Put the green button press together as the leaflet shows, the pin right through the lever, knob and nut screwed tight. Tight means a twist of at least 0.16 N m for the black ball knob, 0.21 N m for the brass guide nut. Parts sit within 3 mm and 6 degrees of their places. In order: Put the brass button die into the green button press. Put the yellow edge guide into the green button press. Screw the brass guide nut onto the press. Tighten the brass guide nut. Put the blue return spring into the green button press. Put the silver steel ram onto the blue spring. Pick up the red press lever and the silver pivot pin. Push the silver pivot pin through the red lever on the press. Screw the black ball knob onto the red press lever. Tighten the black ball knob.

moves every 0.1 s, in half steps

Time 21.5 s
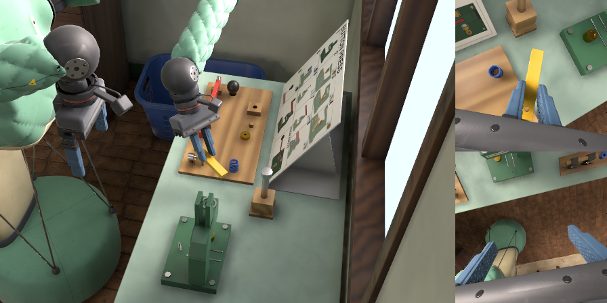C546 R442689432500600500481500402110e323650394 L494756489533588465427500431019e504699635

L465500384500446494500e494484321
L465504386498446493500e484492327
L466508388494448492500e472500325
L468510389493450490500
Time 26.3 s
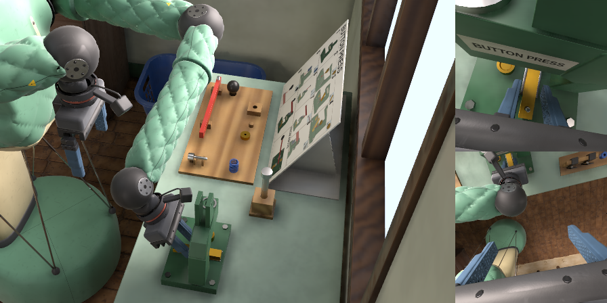C546 R442689432500600500481500402110e323649394 L487770434557582488480500402031e488705562

L495468517
L499464533
L508466557499502498500
L519470578499504498511
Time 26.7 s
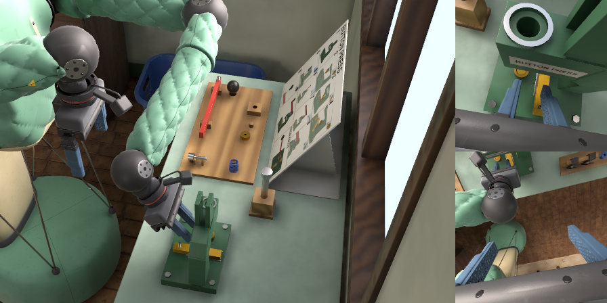C546 R442689432500600500481500402110e323649394 L489763443557581487479499402031e491701568

L533480601499506498500
L538490611499506496500
L542494621499506496500
L542494621499506496500e530492617
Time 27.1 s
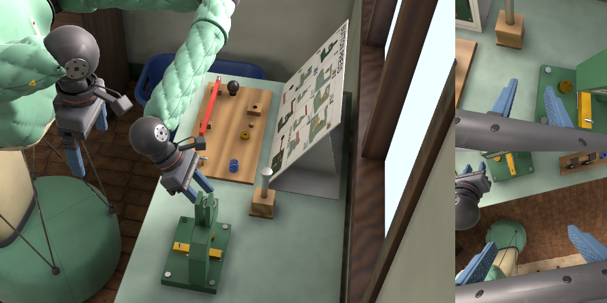C546 R442689432500600500481500402110e323650394 L497761466559579483474499403042e499698592

L542494621501506496500e524492617
L540496620501506496500e518496618
L542494621499506498500e513498627
L542494621499506498500e507500627
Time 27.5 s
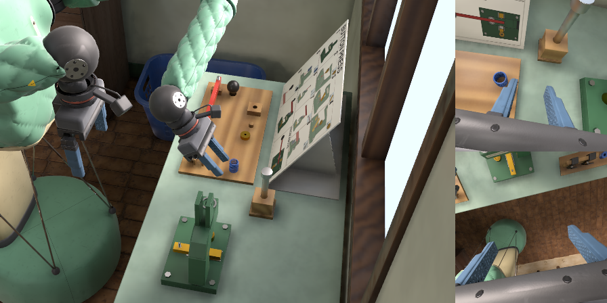C546 R442689432500600500481500402110e323650394 L505761488560577481470499404042e503695619

L542494619499504496500e501502625
L542496619499504496500e495508626
L541496618501506496500e488506628
L540498614501506496500e483508624
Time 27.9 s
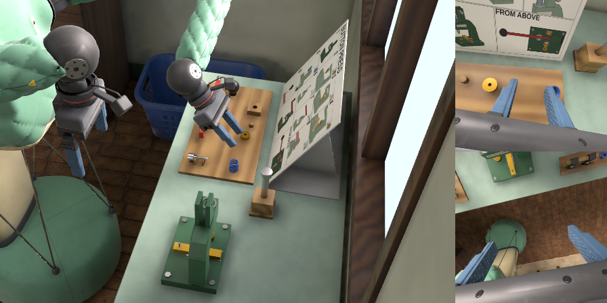C546 R442689432500600500481500402110e323650394 L515760516562575477466500406042e502695648

L534502597499504496500e481514601
L526508574499502498500e484514577
L515512548500502500500
L507510527
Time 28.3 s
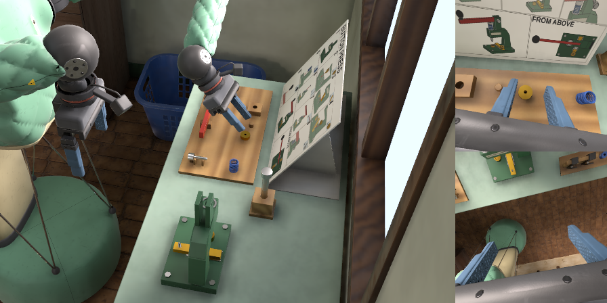C546 R442689432500600500481500402110e323650394 L520762530562574476464500407042e498697666

L501506511
hold
hold
hold
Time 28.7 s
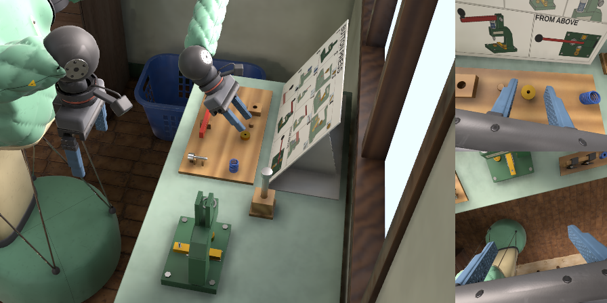C546 R442689432500600500481500402110e323650394 L520763531562575476464500407042e497698667

L502508501
L505522497499500498500
L507538498
L507544498e508528488
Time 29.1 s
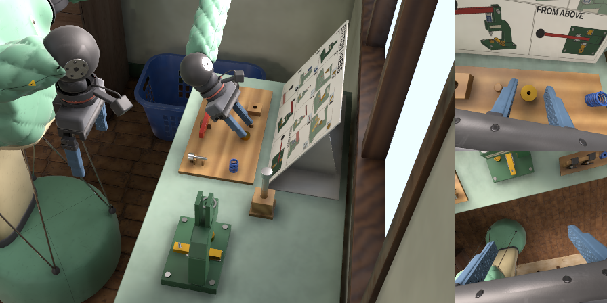C546 R442689432500600500481500402110e323650394 L521768530563574475464500407042e498701666

L504536501
L501522502
L499510504
hold
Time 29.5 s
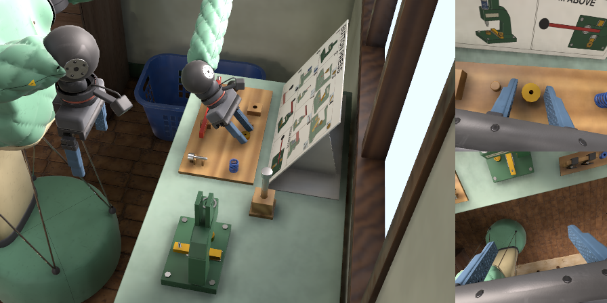C546 R442689432500600500481500402110e323651394 L522774530563574475464500407042e499704666

L498496501
L498496499500500500460
L499496502500500500460
L499496502500500500460
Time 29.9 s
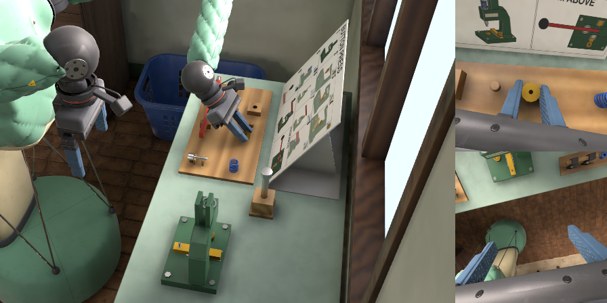C546 R442689432500600500481500402110e323651394 L522774530563574476464500407027e499704666

L499496502500500500473
hold
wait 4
L497490503
L498482501
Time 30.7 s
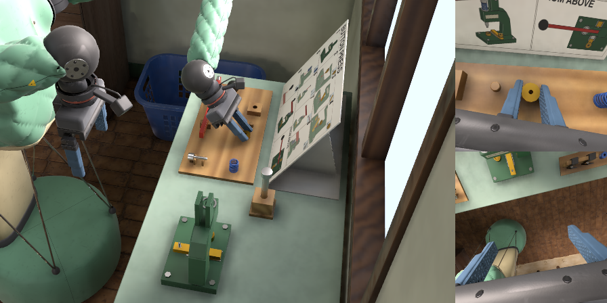C546 R442689432500600500481500402110e323651394 L522773530563574476464500407027e499704666

L495466496
L489456486500502500500e502476486
L478452467500504500500e506474464
L468458445500504500500e513482441
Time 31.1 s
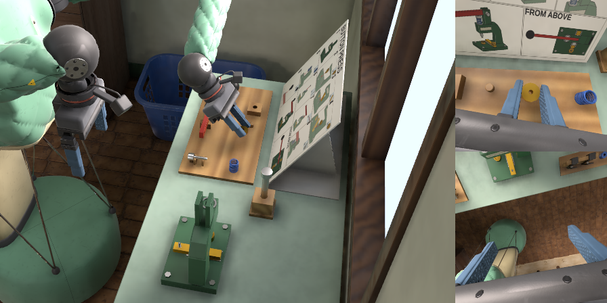C546 R442689432500600500481500402110e323650394 L519765524562574474462500407027e499699663

L455470418500506500500e518488409
L448484401500508500500e519490393
L442492391499508498500e518498382
L439492388498508499500e514502381
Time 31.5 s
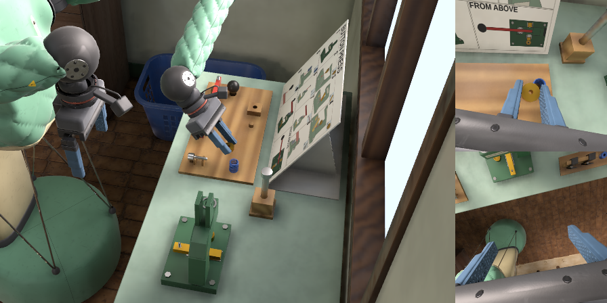C546 R442689432500600500481500402110e323650394 L508762503561574471458500409027e502696642

L438492390500510500500e507506375
L438492390500510500500e502506378
L440492391498508499500e497506380
L439492388498508499500e493508381
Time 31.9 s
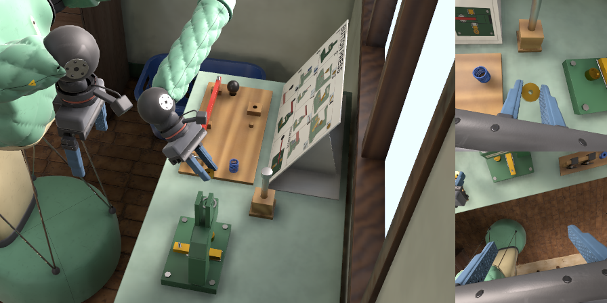C546 R442689432500600500481500402110e323650394 L496761479559574468452500412027e503696617

L440492391498508499500e485508379
L438494390500510500500e480510377
L447492397500508500500e478510391
L454494401498508499500e475512399
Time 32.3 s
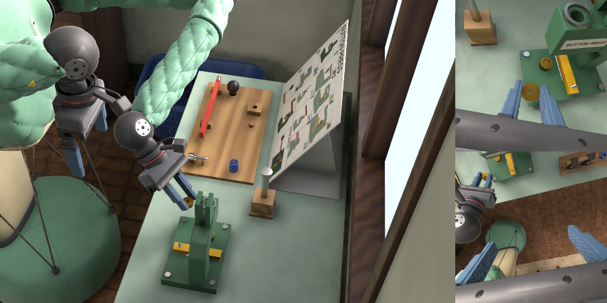C546 R442689432500600500481500402110e323650394 L485761459557574465448501415027e499696593

L466498409
L479504417498504499500
L492506435
L499506448
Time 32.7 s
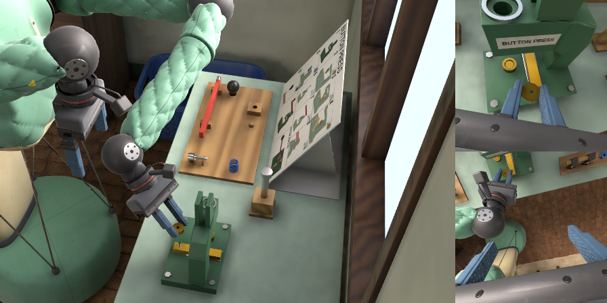C546 R442689432500600500481500402110e323649394 L481762440556574463445500416027e494699577

L501504467
L500502479
L500498492
hold
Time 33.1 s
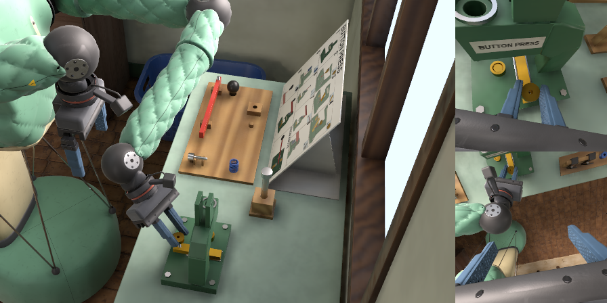C546 R442689432500600500481500402110e323649394 L481763435556574463445500416027e493701573

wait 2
L499498502
L502502501502500501500
L502504501
L499506502
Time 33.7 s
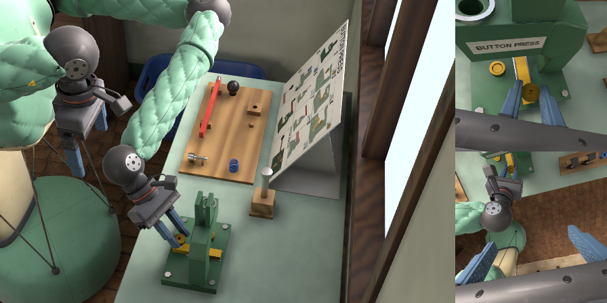C546 R442689432500600500481500402110e323649394 L482764435556574463445500416027e493701572

L498508501
L498508501
L497508503
L497508503
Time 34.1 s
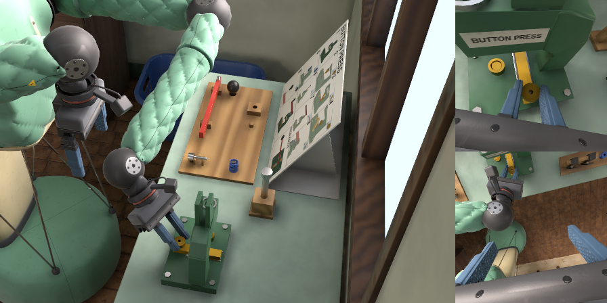C546 R442689432500600500481500402110e323649394 L481767435556574463445500416027e493703572

L499508502
L499506502e496506491
L499496502e498508493
hold
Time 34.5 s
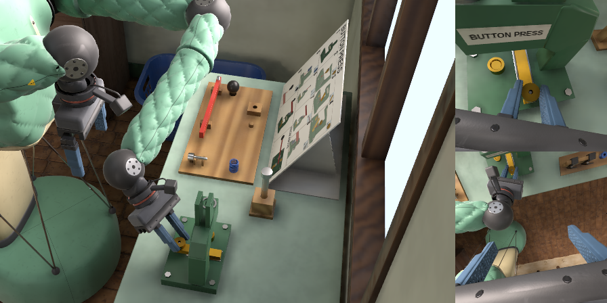C546 R442689432500600500481500402110e323649394 L482767435556574463445500416027e493703572

hold
hold
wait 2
L499496502500500500510
L499496502500498500506
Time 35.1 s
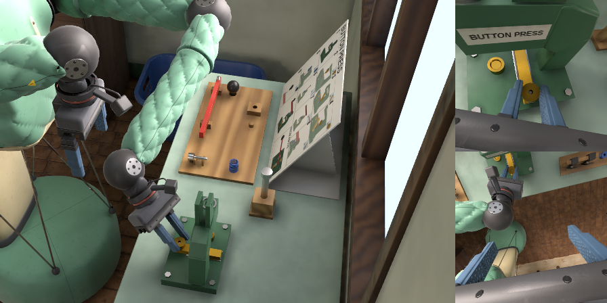C546 R442689432500600500481500402110e323649394 L482767435556574463445500416027e493703572

hold
hold
L496498501
L493502496
L496504491
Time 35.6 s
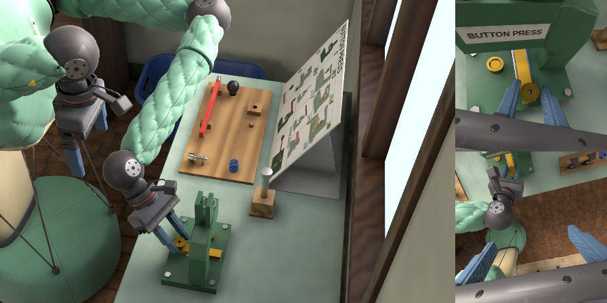C546 R442689432500600500481500402110e323649394 L481768434556574464446500416033e492704571

L516502482
L532500476
L532498491
L517498513
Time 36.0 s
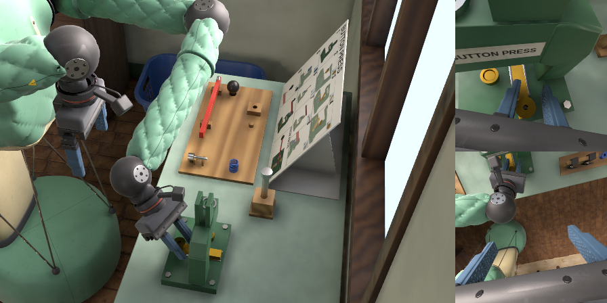C546 R442689432500600500481500402110e323650394 L486769431556575464446501416033e492705570

L489496532
L462494537
L449496539
L452496536500500500500e501494504
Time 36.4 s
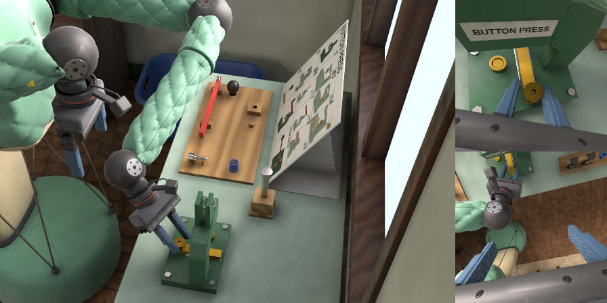C546 R442689432500600500481500402110e323649394 L480769436556574463445500416035e494705573

L465496513e494500486
L482496489e489504474
L508498471
L534498468
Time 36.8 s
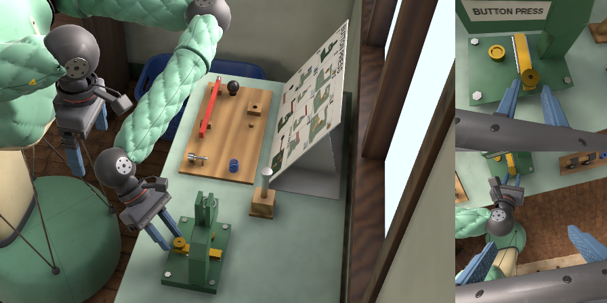C546 R442689432500600500481500402110e323650394 L477768436557574464446500416035e492704571

L547498468
L544496471
L531496492
L514496515
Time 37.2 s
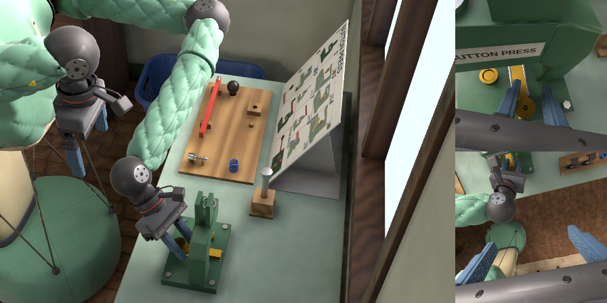C546 R442689432500600500481500402110e323650394 L486769431556575464446500416033e492705570

L489494532
L462494537
L449498539
L454498535e500498500
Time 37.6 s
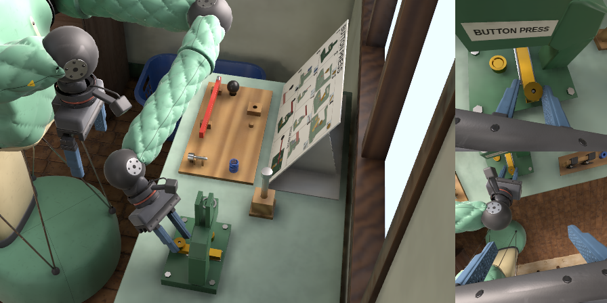C546 R442689432500600500481500402110e323649394 L480768436556574463445499416034e494705573

L465496513
L482496489
L508500471
L534498468
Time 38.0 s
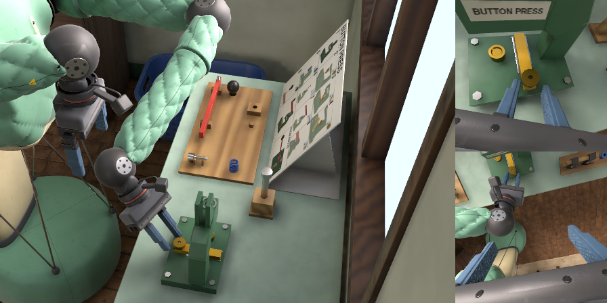C546 R442689432500600500481500402110e323649394 L478768436556574464446500416035e492704571

L545496467
L544496471
L531496492
L514496515
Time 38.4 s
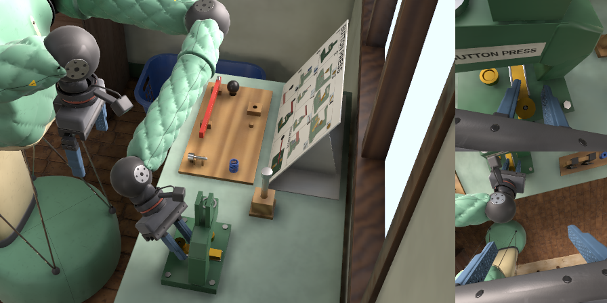C546 R442689432500600500481500402110e323650394 L486769431556575464446500416033e492706570

L489494532
L465494536e504496509
L450496537e502494507
L453496534
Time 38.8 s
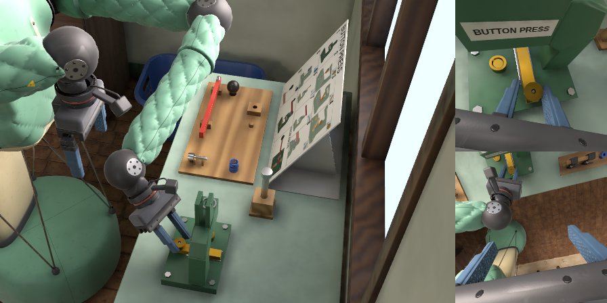C546 R442689432500600500481500402110e323649394 L480768436556574463445499416034e493704573

L465496513
L484496489
L510498472
L534498468
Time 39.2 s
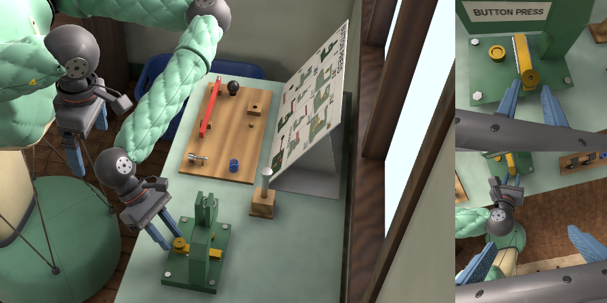C546 R442689432500600500481500402110e323649394 L478768436556574464446500416035e492704571

L545498467
L544496471
L531496492
L514496515
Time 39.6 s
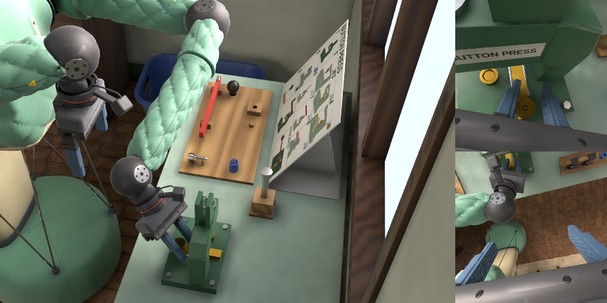C546 R442689432500600500481500402110e323650394 L486769431556575464446500416033e492706570

L489494532e508498517
L464494537e504494509
L450496537
L453496534
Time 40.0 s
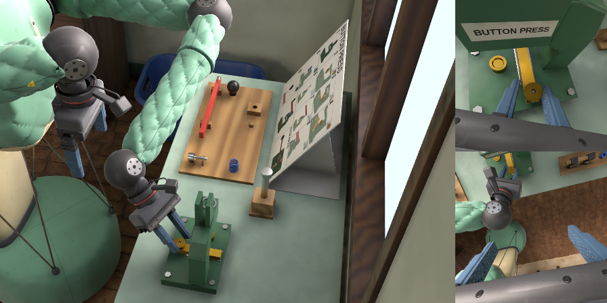C546 R442689432500600500481500402110e323649394 L480768436556574463445500416034e493704573

R499496504 L465498513
L482498489
L508498471
L534498468
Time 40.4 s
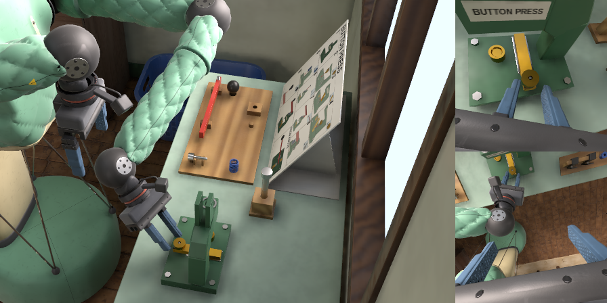C546 R442689432500600500481500402110e323650394 L478768436557574464446500416035e492704571

L545498467
L544498471
L531496492
L514496517e506500514
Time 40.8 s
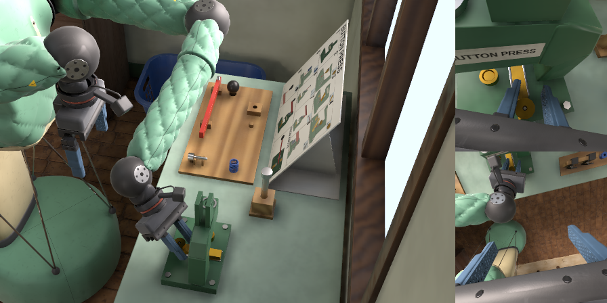C546 R442689432500600500481500402110e323650394 L486769431556574464446500416033e492706570

L486494533
L463494535
L450498537
L452500536
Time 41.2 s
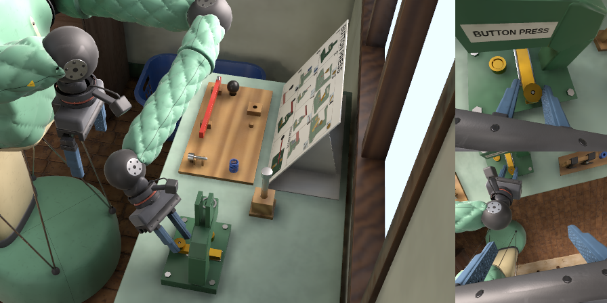C546 R442689432500600500481500402110e323650394 L481768436556574463446499416035e494704573

L463498512
L477494493
L508496473
L531498472
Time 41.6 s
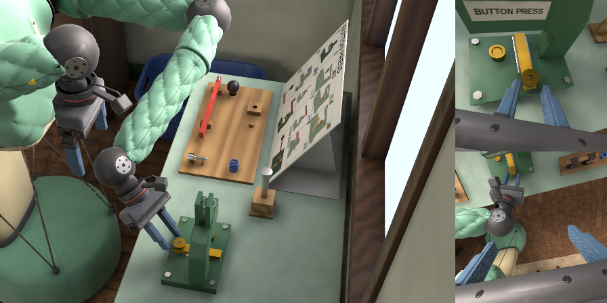C546 R442689433500600500481500402110e323650394 L477768436556574464446500416035e492704571

L531500486
L516502501
hold
hold
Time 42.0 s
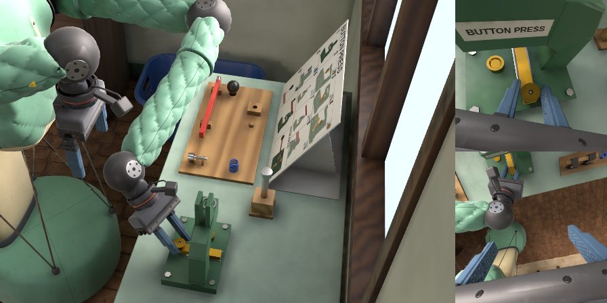C546 R442690432500600500481500402110e323650394 L482769434556574464446500416033e493705572

hold
hold
L499496502500492500500
L499498502500484500482e488502471
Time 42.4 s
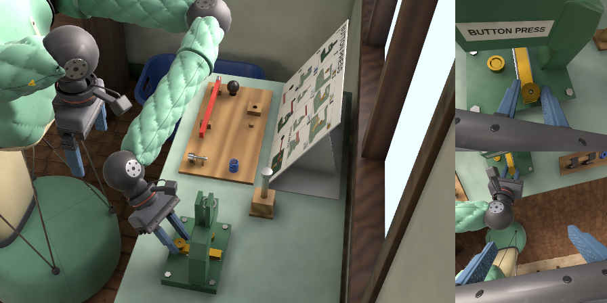C546 R442689432500600500481500402110e323650394 L482768435557574465447500415033e493705571

L498498501500488500500
hold
L501496504
hold
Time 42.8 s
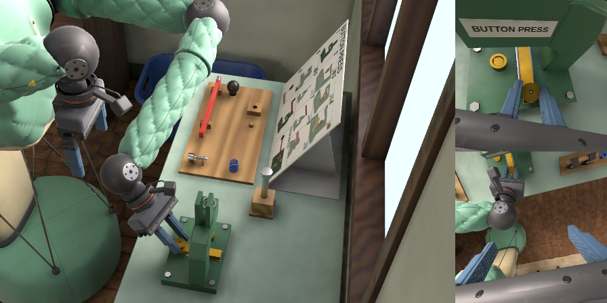C546 R442689432500600500481500402110e323649394 L482768435559574468452500412027e492704569

hold
hold
L498496501498510499500
L498496501498520499500
L498496501500526500500
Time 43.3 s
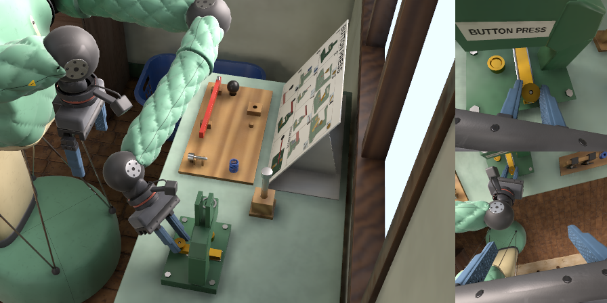C546 R442689432500600500481500402110e323649394 L482768435557574464447499415027e493704571

L498496501500526500500
L495496503500522500500
L497496503501518498500
hold
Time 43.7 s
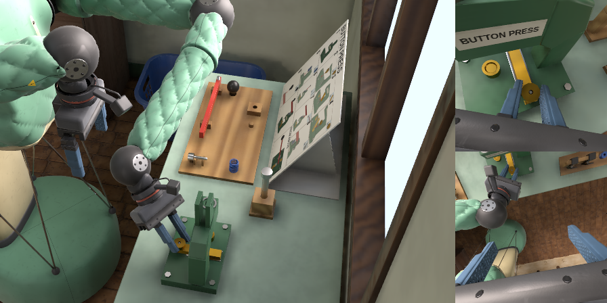C546 R442689432500600500481500402110e323649394 L481768434550574455434500425027e495705576

hold
hold
L498496501500518500500
L496496501500532500500
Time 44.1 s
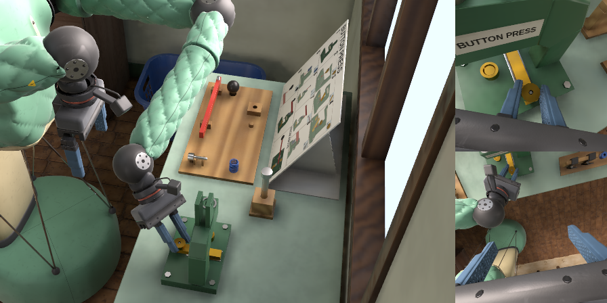C546 R442689432500600500481500402110e323649394 L481768434546574451428500431028e495705578

L497494503500538500500
L497494503500538500500e509502526
L498494501500534500500
L497494503501526498500
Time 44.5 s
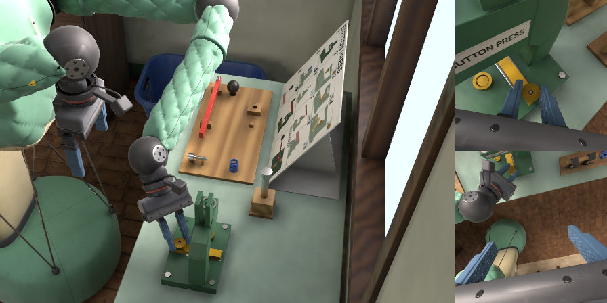C546 R442689432500600500481500402110e323650394 L481768434533574441413499451027e498705585

L497494503501518498500
L497494503500514500500
hold
hold
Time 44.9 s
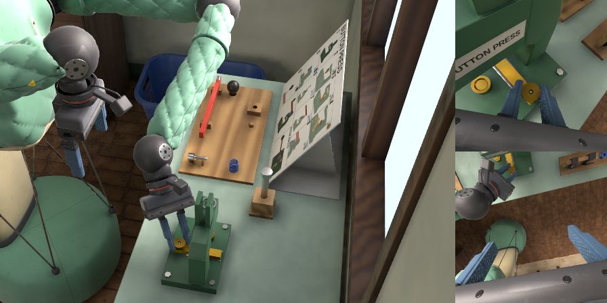C546 R442689432500600500481500402110e323650394 L481768434528574439410499457027e499705587

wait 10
L499492504499502498510
L499492504499502498506
hold
hold
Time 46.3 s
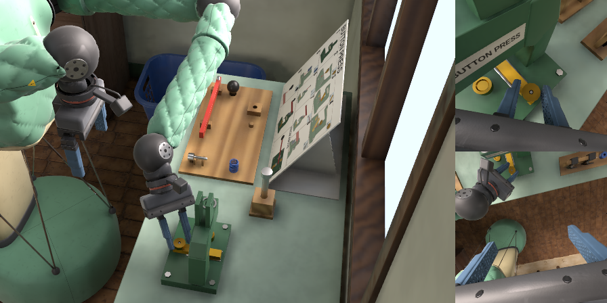C546 R442689432500600500481500402110e323650394 L481768434528574439409500458033e499705588

L501500498
L504500493
L506498495
L507496506
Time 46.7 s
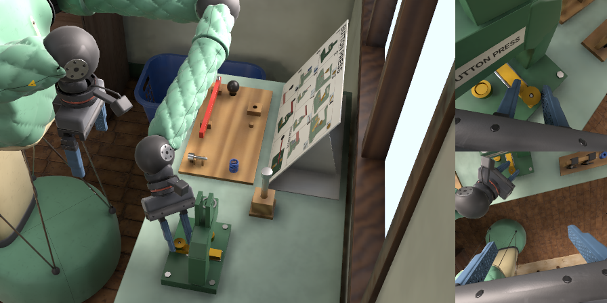C546 R442689432500600500481500402110e323650394 L482768433528574439409500458033e499706587

L504496516
L500496523500500500500
L497496524
L499496516
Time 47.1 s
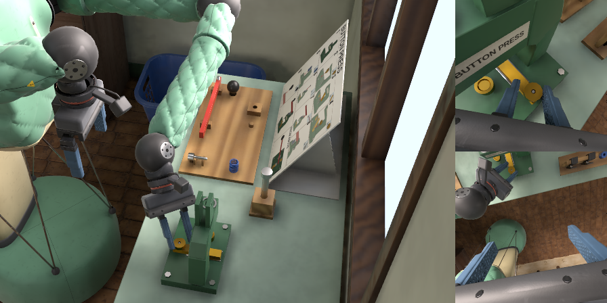C546 R442689432500600500481500402110e323649394 L481768435528574438409500458034e499706589

hold
hold
hold
L504496495
